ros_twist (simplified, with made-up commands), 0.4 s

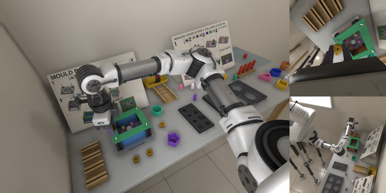R 599 273 158, 0 0 -100, 93 -38 0, 27. Base. Camera 237 259 597, 70 -25 -67, -43 -90 -11

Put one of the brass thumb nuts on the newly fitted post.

twist: {linear: {x: -0.004, y: 0.004, z: -0.081}, angular: {x: 0.00, y: 0.00, z: -0.02}}
gripper: {position: 0.000}
cmd_vel: {linear: {x: 0.000, y: 0.000}, angular: {z: 0.000}}
